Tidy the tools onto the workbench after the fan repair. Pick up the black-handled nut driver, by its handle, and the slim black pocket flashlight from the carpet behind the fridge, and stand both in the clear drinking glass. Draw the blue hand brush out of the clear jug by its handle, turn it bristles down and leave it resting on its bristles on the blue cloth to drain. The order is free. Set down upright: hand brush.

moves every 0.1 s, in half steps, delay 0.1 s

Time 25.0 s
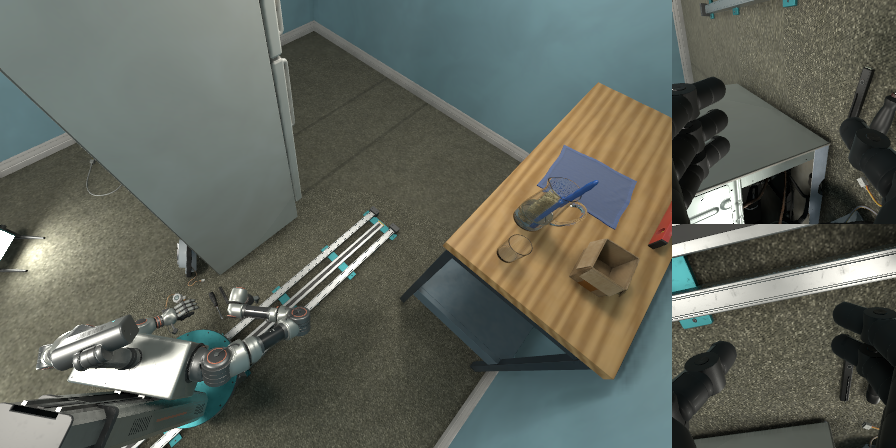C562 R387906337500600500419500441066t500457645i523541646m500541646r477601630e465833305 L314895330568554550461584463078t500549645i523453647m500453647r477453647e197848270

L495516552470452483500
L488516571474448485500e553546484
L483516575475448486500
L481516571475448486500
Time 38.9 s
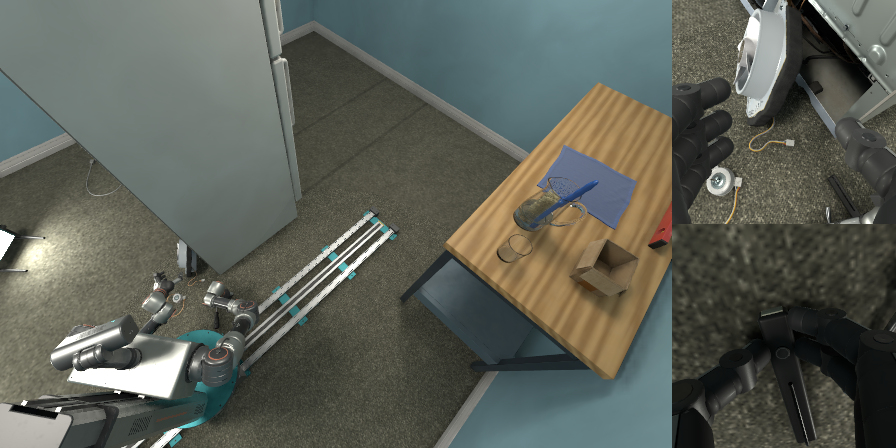C562 R334960358494600496418493443014t500482644i523511646m500514646r477591639e399860318 L283877371487562577599500517071t500545645i523457647m500456646r477456647e245878267

R504418500500502500500
R507394500498506499500r500497502
R520396506492522497500
R536416507486540496500
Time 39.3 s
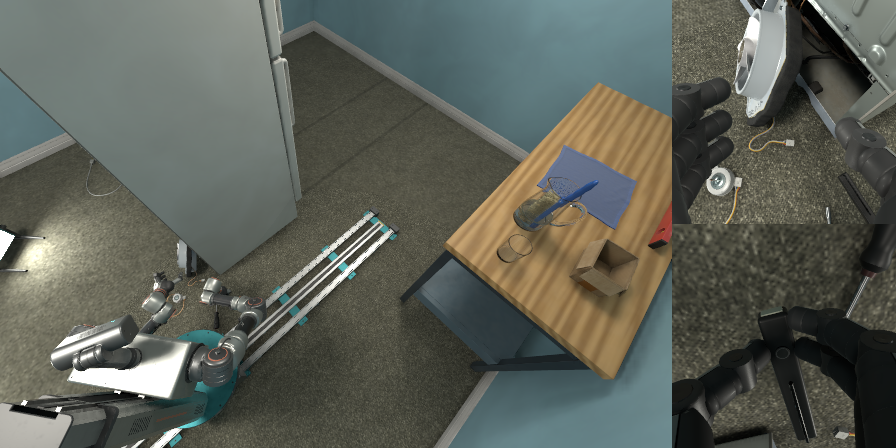C562 R335940358494600496416493446014t500482644i523511646m500514646r477586642e409856322 L283877371487562577599500517071t500545645i523457647m500456646r477456647e245878267

R549440505484552495500
R553460506484556492500
R552470508481558493500e533492497 L504506498497510501500
R552470508481558493500e534490496 L509516494492522502500
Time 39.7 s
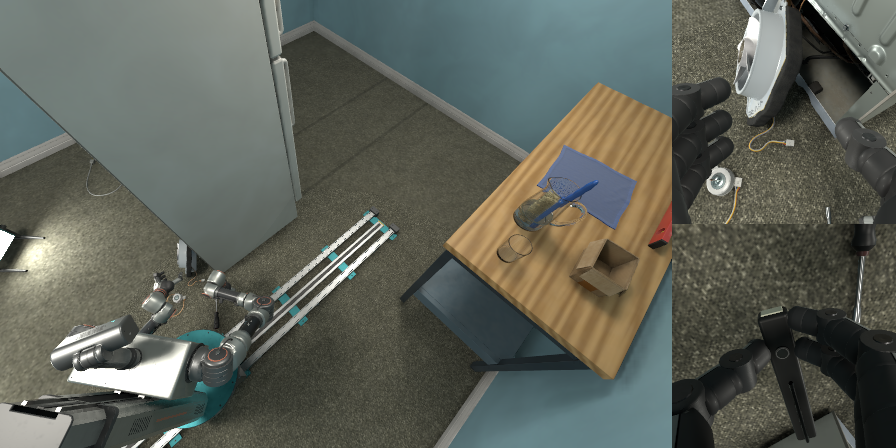C562 R345928359495599486402492483014t500482644i523511646m500514646r477586642e419853322 L284877371487562577599500516071t500545645i523457647m500456646r477456647e245878267

R552470508483556494500e537494491 L512524489487536501500
R553470506483556496500e542496487 L517532485484546502500
R554470504483558501500 L520536484483552504500
R556470505483558504500 L523536484482556502500
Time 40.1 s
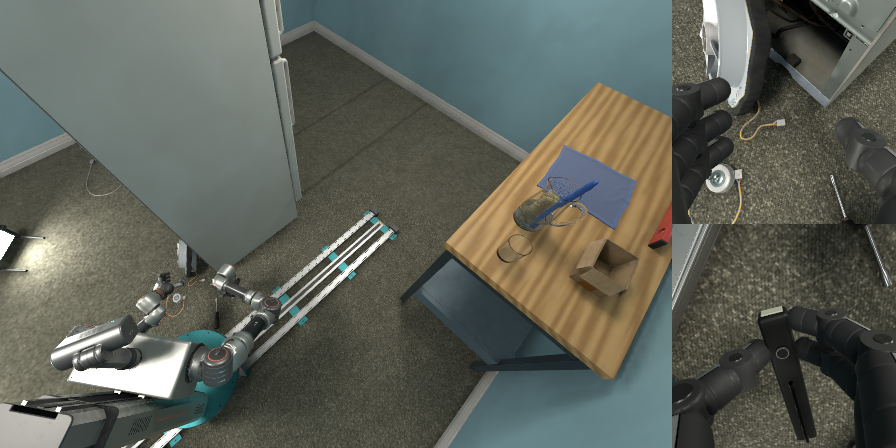C562 R357921360489597477404496528014t500482644i523511646m500514646r477586642e427852320 L287883368508570571599502487071t500545645i523457647m500456646r477456647e233874268

R558470506484556506500 L523538484482556505500e411452545
R558470506486556510500 L521538485483556508500e420450558
R558470506486556510500 L521538485482556510500
R558468506487556513500 L523538486484556511500
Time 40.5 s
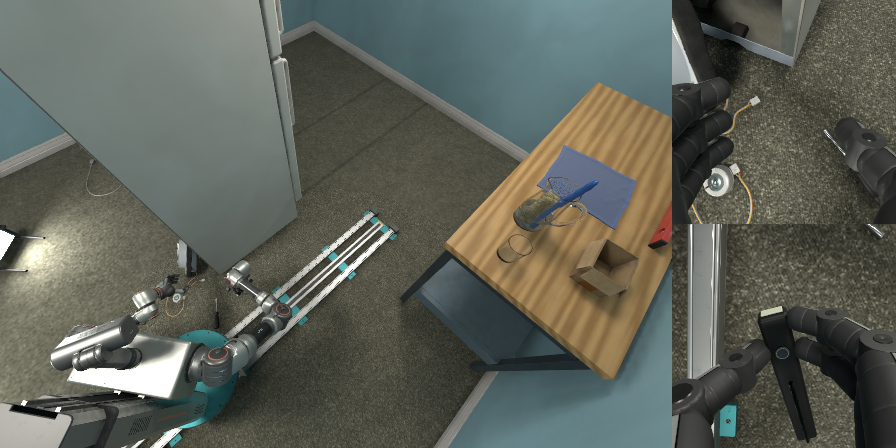C562 R369915361473593474425497566014t500482644i523511646m500514646r477586642e439851313 L293892365531579553585503447071t500545645i523457647m500456646r477456647e215865277

R557470504489556514500 L524538485485558512500
R558470502489556514500 L524536485487558513500
R558468502490556515500 L523538486489556514500
R557468504495556516500 L526538486490556515500
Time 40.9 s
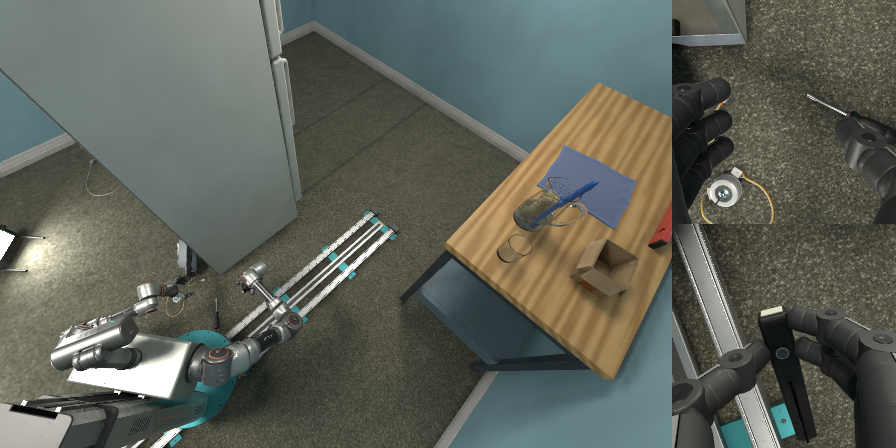C562 R382908362454587482460498592014t500482644i523511646m500514646r477586642e452850302 L298900361540587529555503417071t500545645i523457647m500456646r477456647e207857291

R557470504496556517500 L526538486491556518500
R558470502500556519500 L526538486494556517500
R558470502502556518500 L527538484495556518500
R557470501502556518500 L529538485497556519500
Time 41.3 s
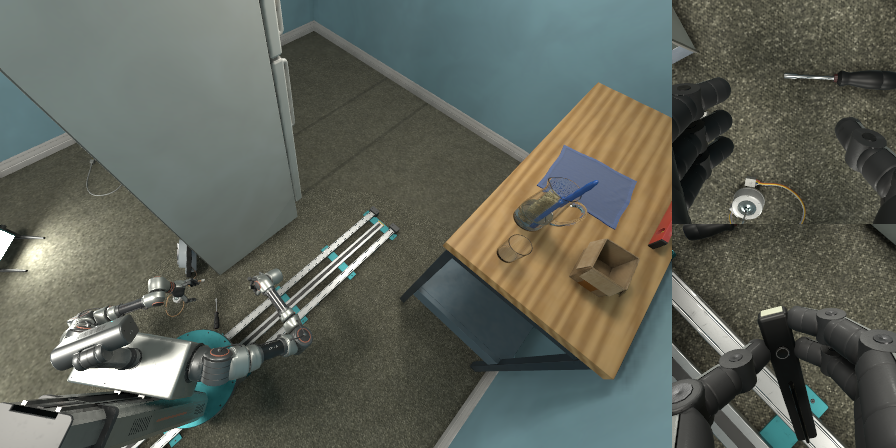C562 R394901363440580504503497600014t500482644i523511646m500514646r477586642e465847286 L304909357536593508515502401071t500545645i523457647m500456646r477456647e210856305

R555470500502556518500 L529538485500554519500
R555470500502558518500 L528538482502554518500
R554470501506558516500 L528538482505556518500
R554470501510556514500 L527538484505556518500
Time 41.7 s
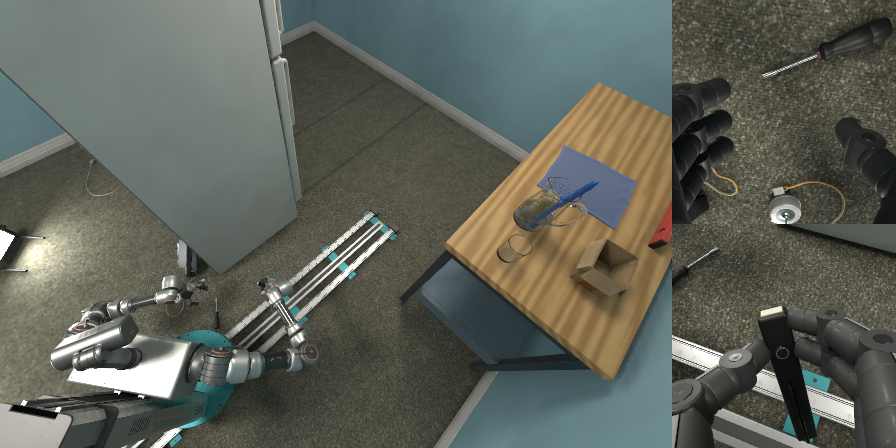C562 R406894364438571533545498589014t500482644i523511646m500514646r477586642e473842268 L309918353523597496473502404071t500545645i523457647m500456646r477456647e219858315

R554470501513556513500 L528538482508554517500
R551470502513556513500 L529538481511554516500
R549470501514556511500 L526536481510554514500
R549470501515558510500 L525534483510550514500
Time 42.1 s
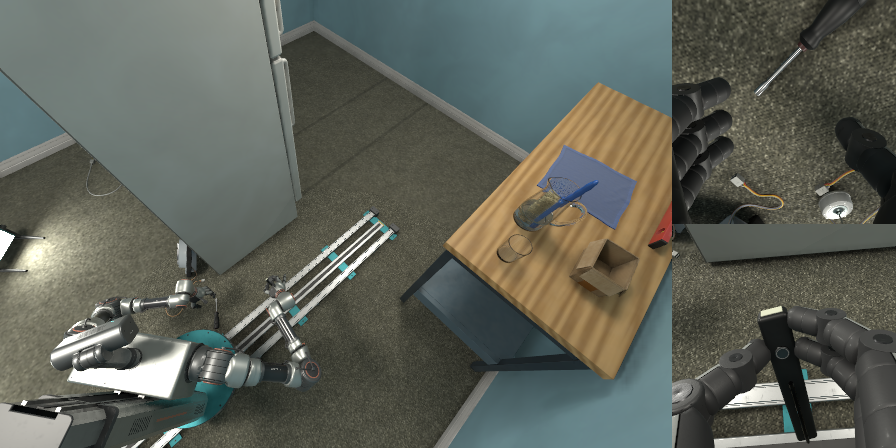C562 R418886365452561563578498563014t500482644i523511646m500514646r477586642e475839251 L315926349509600496436502423071t500545645i523457647m500456646r477456647e229861322

R548472503515558510500 L519528486509540513500
R548476503515554510500 L514520490506528509500e522502517
R539480502512544508500 L509512494502516504500
R528486501507534504500 L504504498502506501500
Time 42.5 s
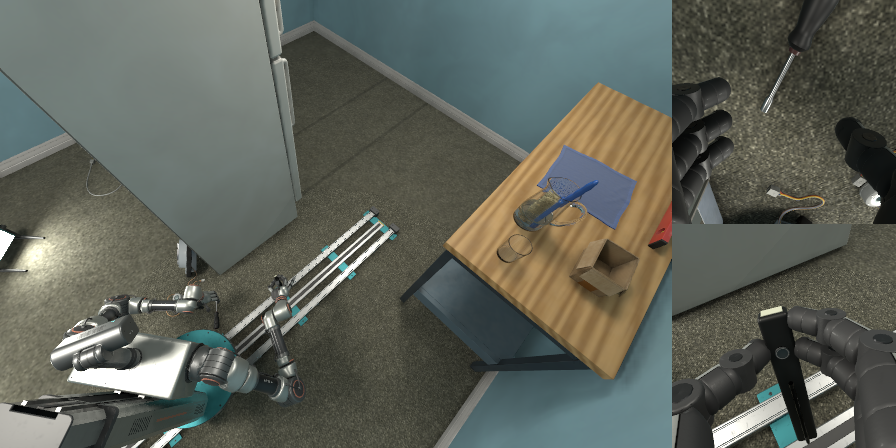C562 R429880366477551583596500527014t500482644i523511646m500514646r477586642e458856235 L319932346500600500417500444071t500545645i523457647m500456646r477456647e237862326

R516494501504520500500
R506500502503508499500
hold
hold
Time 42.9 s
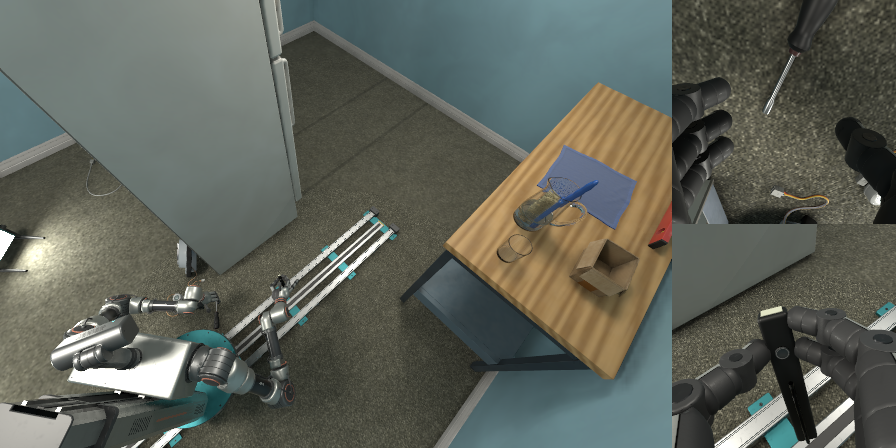C562 R432878366487548587599500515014t500482644i523511646m500514646r477586642e446864232 L319932346500600500417500445071t500545645i523457647m500456646r477456647e237862326

hold
B497503494
B489509480
B478516463
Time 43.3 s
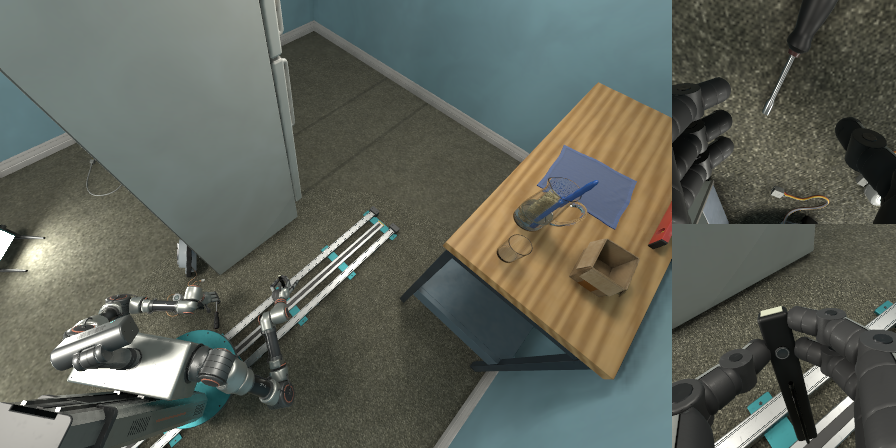C562 R433879364488548587599500514014t500482644i523511646m500514646r477586642e445864231 L319932346500600500416500446071t500545645i523457647m500456646r477456647e237862327

B469522449
B463526439
B459526434
B458523435
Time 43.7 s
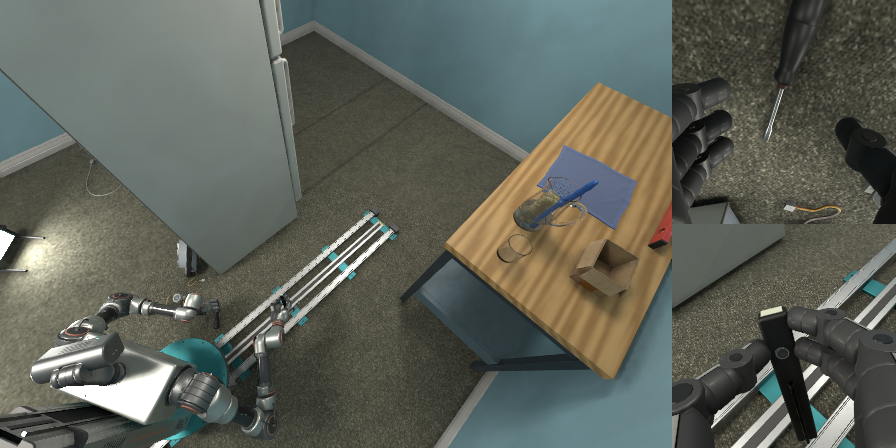C562 R438878334502548588600500497014t500482644i523511646m500514646r477586642e431864204 L322932334500600500408500460071t500545645i523457647m500456646r477456647e238862329

B462519442
B469514453
B479508468
Rm500481492 B490503485
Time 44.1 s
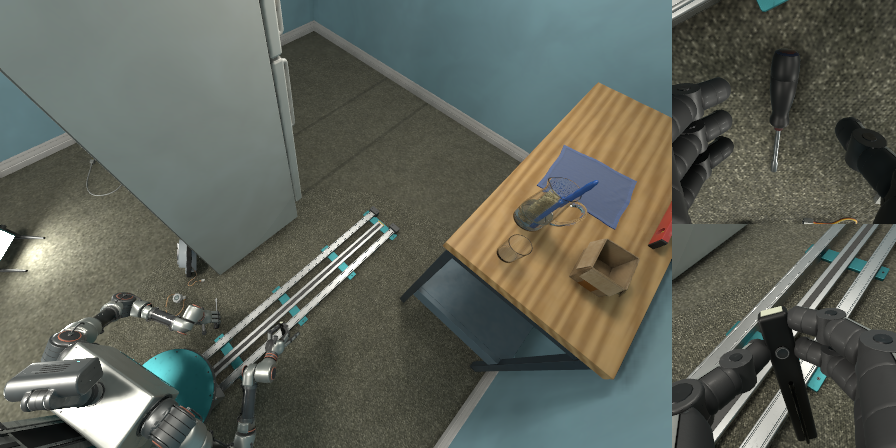C562 R439878301517548586598500481014t500482644i523511646m500514646r477586642e409864172 L325932320500600500403500476071t500545645i523457647m500456646r477456647e241862329

hold
hold
hold
hold
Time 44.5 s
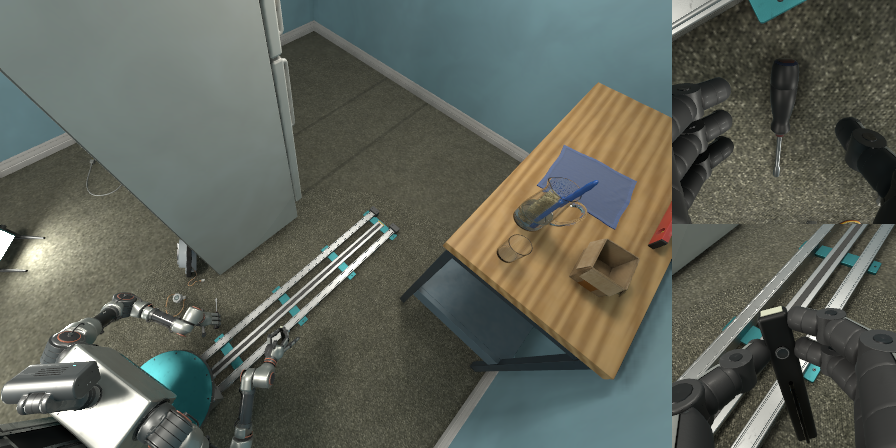C562 R439878299518548586598500480014t500482644i523511646m500514646r477586642e405864168 L326932319500600500403500477071t500545645i523457647m500456646r477456647e242862329

hold
L498522506t500495500i500504500m500505500r500505500
L497546512i500505500
L494558513t500495500m500505500r500505500
L494558513t500495500i500505500m500505500r500505500
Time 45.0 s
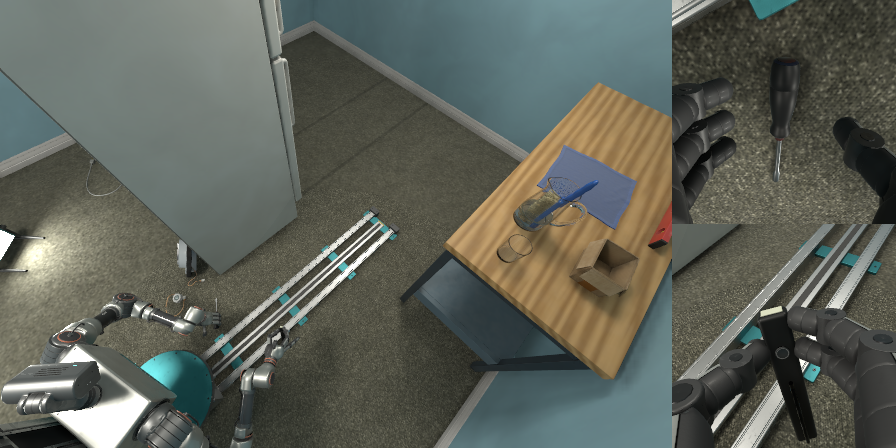C562 R439878298518548586598500480014t500482644i523511646m500514646r477586642e405864168 L325937320500600500403500477066t500543645i523459647m500459646r477459647e242863328

L494556513t500495500i500505500m500505500r500505500
L496550509t500495500
L500546504t500494500m500503500r500503500
L499542502t500498500i500502500
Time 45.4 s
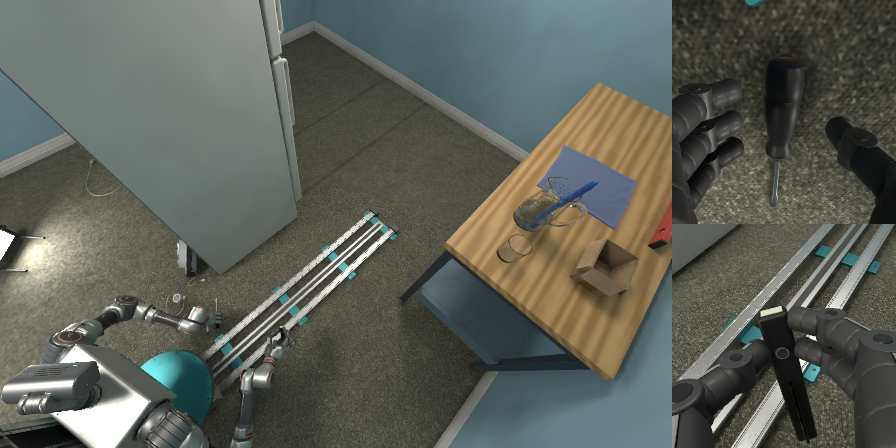C562 R439878298518548586598500480014t500482644i523511646m500514646r477586642e405864168 L324949323500600500403500477055t500538645i523464647m500465646r477464647e244865325

L499538502t500496500i500503500m500503500r500503500
L500532500t500501500i500501500m500501500r500501500
L501520498t500501500
L500506500t500501500m500499500
